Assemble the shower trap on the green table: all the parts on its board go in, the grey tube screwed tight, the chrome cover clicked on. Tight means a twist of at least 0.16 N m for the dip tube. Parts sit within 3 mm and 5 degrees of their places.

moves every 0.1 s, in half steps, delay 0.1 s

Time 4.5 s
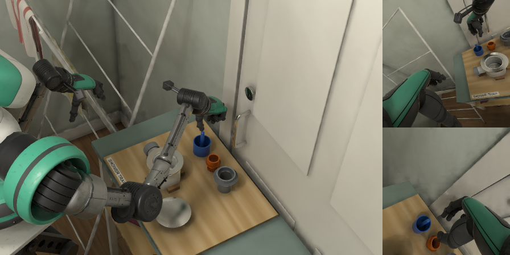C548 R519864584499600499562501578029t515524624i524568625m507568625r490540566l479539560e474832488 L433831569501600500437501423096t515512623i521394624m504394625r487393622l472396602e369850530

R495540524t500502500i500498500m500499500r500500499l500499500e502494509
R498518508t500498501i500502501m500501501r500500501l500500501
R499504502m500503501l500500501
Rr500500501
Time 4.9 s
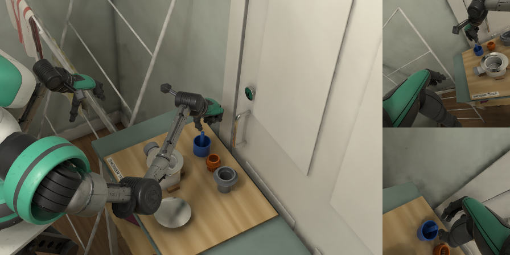C548 R519869588499600500562500578027t515526624i524568626m507568625r490540566l479539560e474831490 L433831568501600500437500423096t515512623i521394624m504394625r487393622l472396602e369850530

hold
R498510499
R499526498
R499538498
R499538498501500498500
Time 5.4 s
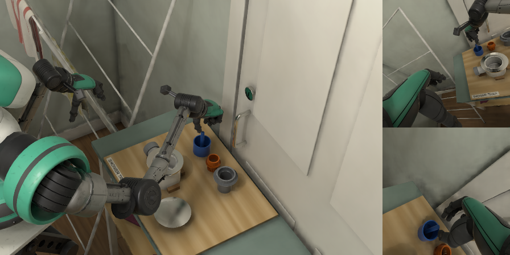C548 R519873587499600500562500578028t515525624i524568626m507568625r490540566l478539560e473832489 L433831569501600500437500423096t515512623i521394624m504394625r487393622l472396602e369850530

R499536498
R500534500
R500524500
hold
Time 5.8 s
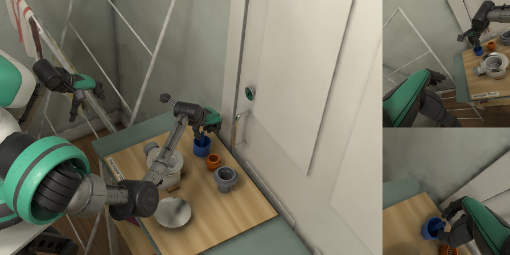C548 R519880587500600500562500578028t515525624i524568626m507568625r490540566l478539560e472833489 L433831568501600500437500423096t515512623i521394624m504394625r487393622l472396602e369850530

hold
hold
Rt500501500i500499500
Rt500506500i500494500m500495500
hold
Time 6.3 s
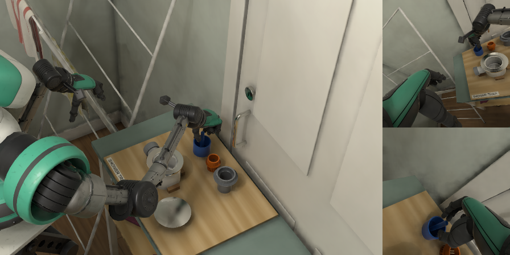C548 R518881587500600500562500578025t515527624i524566626m507567625r490540566l478539560e472833489 L433831568501600500437500423096t515512623i521394624m504394625r487393622l472396602e369850530

Rt500505500i500494500m500495500
Rt500504500i500494500m500495500
Rt500504500i500494500m500495500
Rt500504500i500494500m500495500
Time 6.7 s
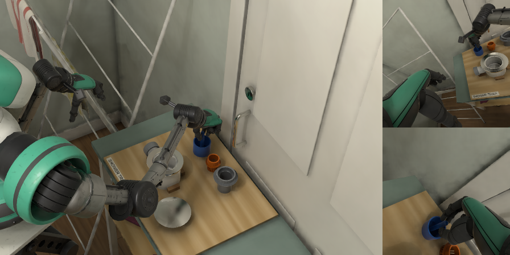C548 R518881587500600500562500578011t515533624i524558626m507560625r490540566l478539560e472833489 L433831568501600500437500423096t515512623i521394624m504394625r487393622l472396602e369850530

Rt500504500i500493500m500495500
Rt499500500i500498499m500495500
R500484500m500495500
R500462500m500495500
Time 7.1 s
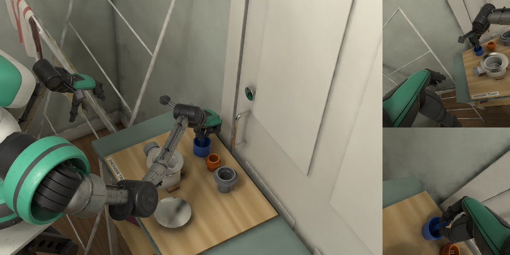C548 R518880587500600500562500578006t514533625i524555626m507554626r490540566l478539560e472833489 L433831569501600500437500423096t515512623i521394624m504394625r487393622l472396602e369850530

R493432494t501507498i499495499m500499499r500500499l501500499
R482412482m500501499r500500497l501500498
R464412467l500500497
R446428449t501505499i499495499m499500499r500500497
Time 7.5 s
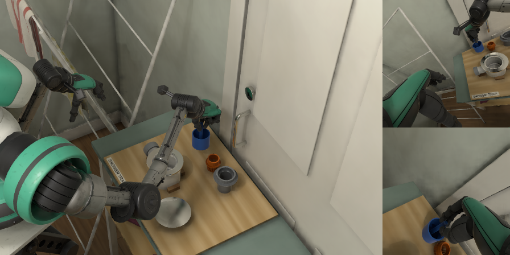C548 R515864584501600501562499578005t514535624i524555626m507555625r490540564l479539558e474834485 L433831569501600500437500423096t515512623i521394624m504394625r487393622l472396602e369850530

R433446437498500501500m499499499r500501498
R427460429
R421470427e490526441
R422476425
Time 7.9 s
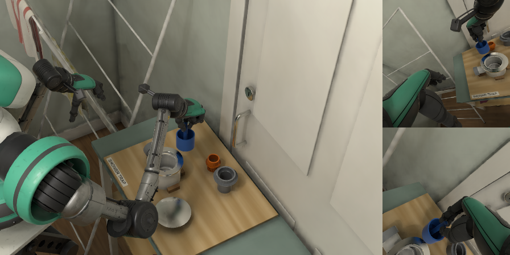C548 R500855570501600501562499578004t514535625i524554626m506554624r490541562l478539556e472840473 L433831568501600500437500423096t515512623i521394624m504394625r487393622l472396602e369850530

R431490436
R449508452
R469516472
Rt503505499i499495498r500500499l501501499
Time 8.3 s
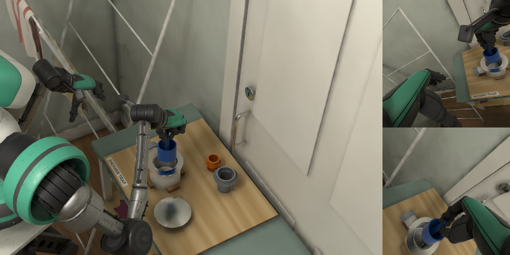C548 R489854560501600501562499578004t514535625i524554626m506554624r490541562l478539556e469843464 L433831568501600500437500423096t515512623i521394624m504394625r487393622l472396602e370850530

hold
R500500500
hold
R499508496506500500500
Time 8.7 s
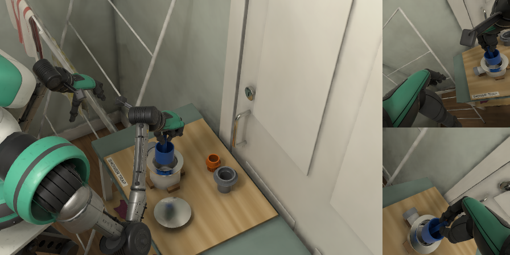C548 R489855559500600500562500578004t515535625i524554626m506554624r490541561l479540555e469844464 L433831569501600500437500423096t515512623i521394624m504394625r487393622l472396602e370850530

R498522491518500497500
R498540491520500497500
R498556493
R501564498
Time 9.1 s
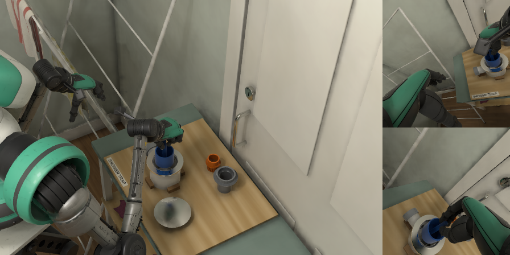C548 R489863558502599510562491578004t515535625i524554626m506554624r490541561l479540555e465846455 L433831568501600500437501423096t515512623i521394624m504394625r487393622l472396602e369850530

R500568500
R499562502
R498550499
R500534500
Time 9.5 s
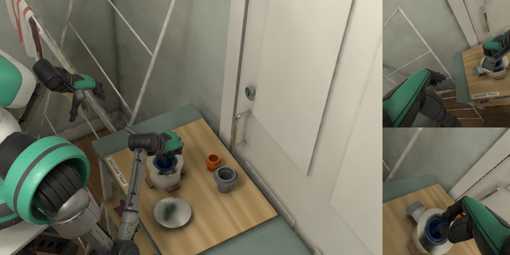C548 R489875558501600510562491578004t515535625i524554626m506554624r490541561l479540555e462847452 L433831569501600500437500423096t515512623i521394624m504394625r487393622l472396602e370850530

R501524498
R500516500
hold
hold
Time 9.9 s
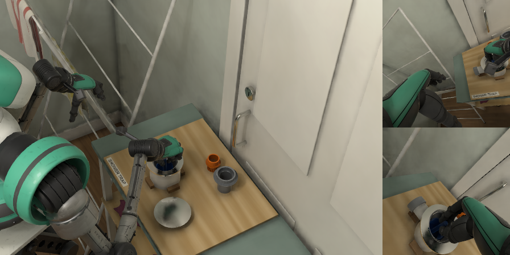C548 R489879558502599510562491578004t515535625i524554626m506554624r490541561l479540555e461847451 L433831569501600500437500423096t515512623i521394624m504394625r487393622l472396602e369850530

hold
hold
hold
hold
hold
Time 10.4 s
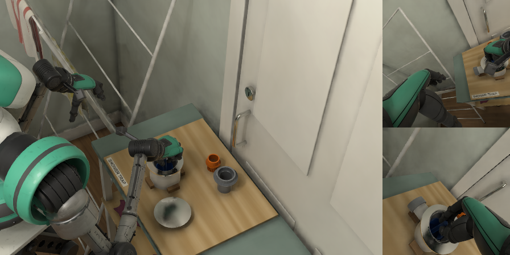C548 R489879558502599510562491578004t515535625i524554626m506554624r490541561l479540555e461847451 L433831568501600500437500423096t515512623i521394624m504394625r487393622l472396602e369850530

R500496500t501503499i499497499
R500488500t500501500i500499500
R500472500500496500500t500499500i500501500m500501500
R507458498500490500500t500499500i500501500m500502500
R540458493496478499500t500498500i500502500m500503500
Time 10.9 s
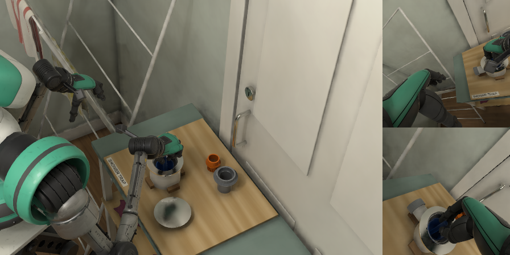C548 R489874558501599510560491580007t514533625i525555626m506555624r490541561l479540555e463847452 L433831569501600500437500423096t515512623i521394624m504394625r487393622l472396602e369850530

R573466486494466500500t500497500i500503500m500503500
R597478481494460500500t500494500i500508500m500506501r500500501l500500501
R607488477494462500500t501490500i499514500m500512501r500500502l500500502
R609492476496464501500t501486499i499517499m500516500l500499503
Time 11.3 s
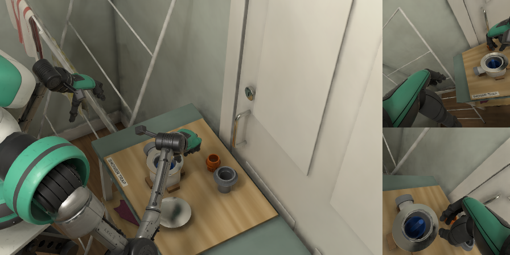C548 R507869555500600505537495593020t515527625i524563626m506562625r490541562l479540556e477838450 L433831568501600500437501423096t515512623i521394624m504394625r487393622l472396602e369850530

R607494475496466499500t500484499i499518499m500518500r500500502
R605498476496466499500t500483499i500517499m500518500r500500502
R600506479496468499500t500482500i500517500m500518500l500500501
R580518484494466498500i500513500m500514500r500500502
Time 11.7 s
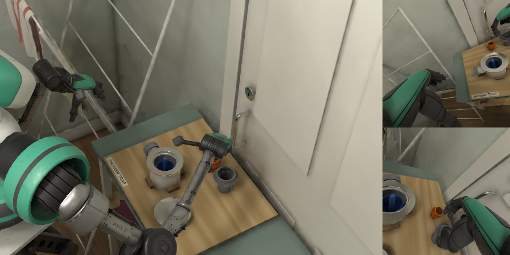C548 R529869550499600502513498599063t515507624i524585625m506585625r490541565l479539559e486829453 L433831568501600500437501423096t515512623i521394624m504394625r487393622l472396602e369850530

R551526488495468496500r500499501
R524518497497478497500t500498500r500499501
hold
R498500499
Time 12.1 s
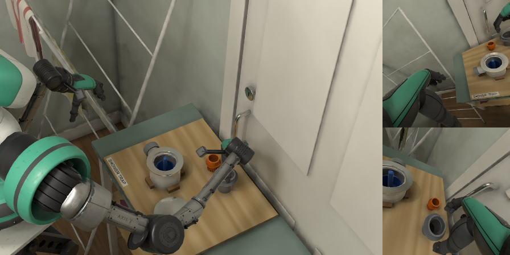C548 R536873548499600500497500600078t515500624i524593625m506593625r490540566l478539559e489826459 L433831569501600500437500423096t515512623i521394624m504394625r487393622l472396602e369850530

R499500498
hold
hold
R503514505
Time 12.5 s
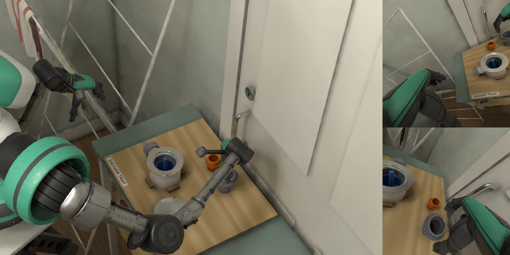C548 R536873548500600500498500600078t515500624i524593625m506593625r490540566l478539559e489827458 L433831568501600500437500423096t515512623i521394624m504394625r487393622l472396602e369850530

R504528509
R502536509
R500534506
R499532502
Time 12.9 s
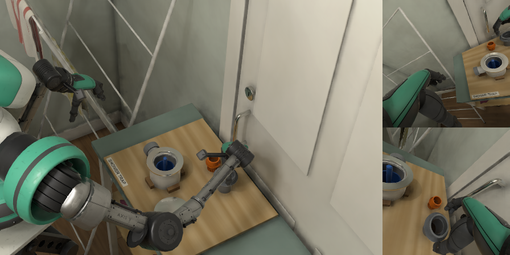C548 R536879550500600499498501600078t515500624i524593625m506593625r490540566l478539559e488828461 L433831569501600500437500423096t515512623i521394624m504394625r487393622l472396602e369850530

R500526500
R500516500
hold
hold
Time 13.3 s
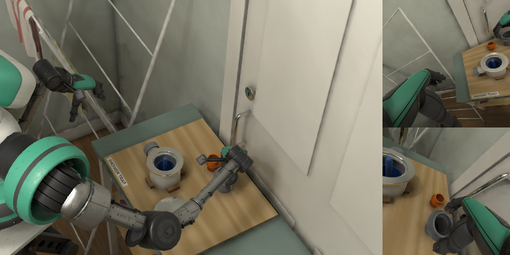C548 R536883550500600500498500600078t515500624i524593625m506593625r490540566l478539559e487829462 L433831568501600500437500423096t515512623i521394624m504394625r487393622l472396602e369850530

hold
Rt500506500i500494500m500494500
Rt500512500i500489500m500489500
Rt500513500i500488500m500488500
Rt500512500i500488500m501488500
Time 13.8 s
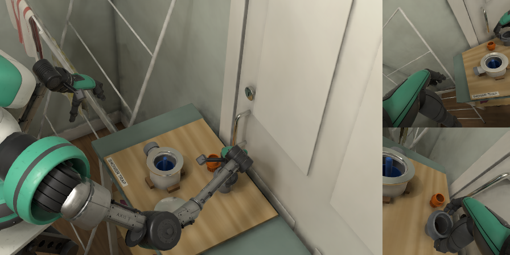C548 R536883550500600500498500600058t515510624i524583625m506583625r490540566l478539559e487829462 L433831568501600500437500423096t515512623i521394624m504394625r487393622l472396602e369850530

Rt500501500i500499500m500499500
Rt501508500i500496500m500498500r500500499l501500499
Rt501517498i499493499m500495499r500500497l501500497
Rt501521497i499490499m500491498
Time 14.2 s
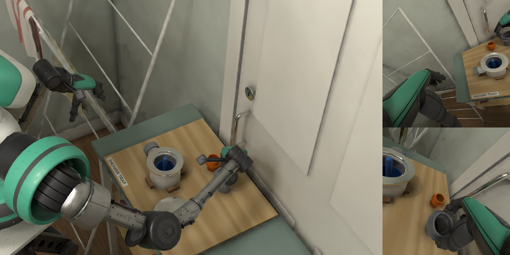C548 R536883550500600499498501600051t515514624i524581625m506580625r490540564l479539557e487829462 L433831568501600500437500423096t515512623i521394624m504394625r487393622l472396602e369850530

R500486500502496499500i499489499r500500497
R498464499502488499500t502521496i499486498m500488497r500500497l500500498
R494444500500476500500l501501498
R482432503500458500500m500489498r500500497l501501498
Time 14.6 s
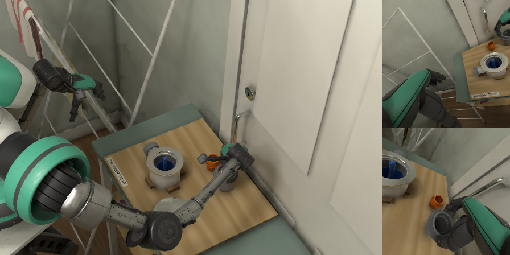C548 R536877550500600500489500599050t515514624i524580625m506579625r490540561l479540555e489827462 L433831568501600500437500423096t515512623i521394624m504394625r487393622l472396602e370850530

R467436507498446499500t501522496r500500497l500501498
R447446510498444499500
R432456513499442502500r500501498l500500498
R421462514499442502500
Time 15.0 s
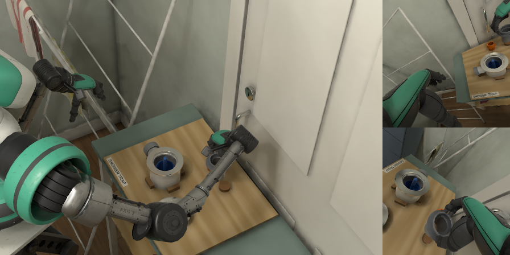C548 R526865551501600500452500588050t515514624i524580625m506579625r490540558l479540553e491823466 L433831569501600500437500423096t515512623i521394624m504394625r487393622l472396602e369850530

R416464515499442502500
R416466515500442500500r499501499l500501499
R416466517500442500500
R416468517498442501500
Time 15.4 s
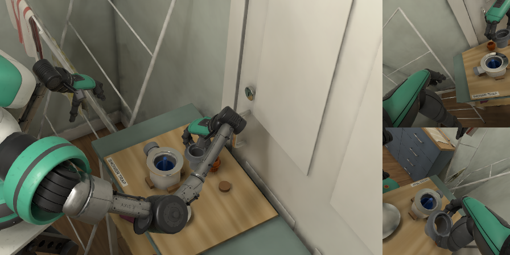C548 R509858555501600501420500561050t515514624i524580625m506579625r490541557l479541551e491822471 L433831568501600500437500423096t515512623i521394624m504394625r487393622l472396602e370850530

R414470516498442501500t502522496m500490498r500501499
R416472517499444502500
R427484514500444500500e495486540
R450506508500448500500e503478534
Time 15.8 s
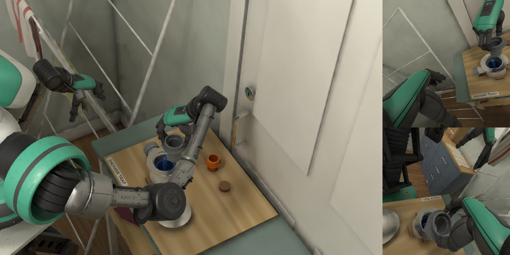C548 R493853558501600501403501524050t515514624i524580625m506579625r490542556l478541551e489820480 L433831569501600500437500423096t515512623i521394624m504394625r487393622l472396602e369850530

R474516505498460501500
R491512502
hold
hold
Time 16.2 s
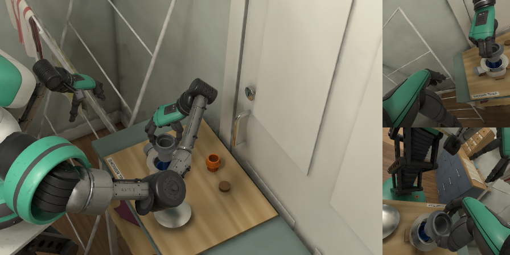C548 R489855558500600500400500506050t515514624i524580625m506579625r490542556l478541551e489818484 L433831569501600500437500423096t515512623i521394624m504394625r487393622l472396602e369850530

hold
R497512503502500501500
R496526507
R496544507
R499554504
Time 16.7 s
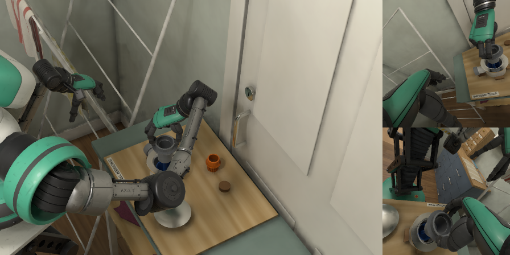C548 R489859559500600501400500506050t515514624i524580625m506579625r490542556l478541551e488819484 L433831568501600500437501423096t515512623i521394624m504394625r487393622l472396602e369850530

R500560500501500498500
R500558500
R500546500
R500532500
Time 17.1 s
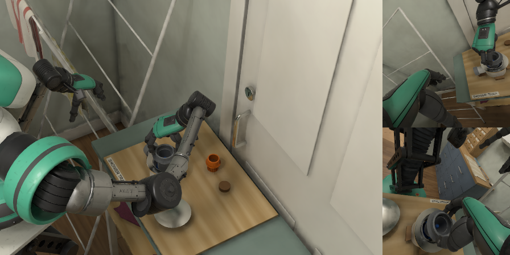C548 R489871560500600501400500506050t515514624i524580625m506579625r490542556l478541551e486822485 L433831568501600500437500423096t515512623i521394624m504394625r487393622l472396602e369850530

R500524500
R500520500
hold
R498502499
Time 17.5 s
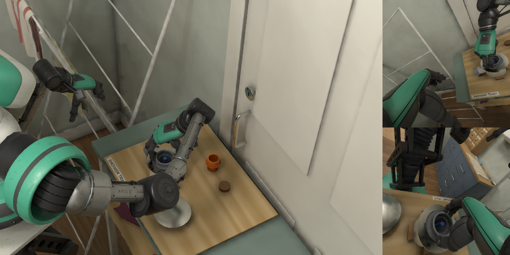C548 R489876560500600501400500506050t515514624i524580625m506579625r490542556l478541551e485823485 L433831569501600500437500423096t515512623i521394624m504394625r487393622l472396602e369850530

hold
hold
R501500498500540500500
R501500498500582500500
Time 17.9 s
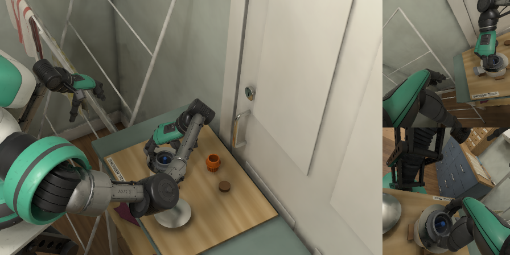C548 R489876560500600501401500516050t515514624i524580625m506578625r490542556l478541551e485824482 L433831569501600500437500423096t515512623i521394624m504394625r487393622l472396602e369850530

R501500496502602501500
R501500496502604501500
R501500496501604502500
R501498496501602502500
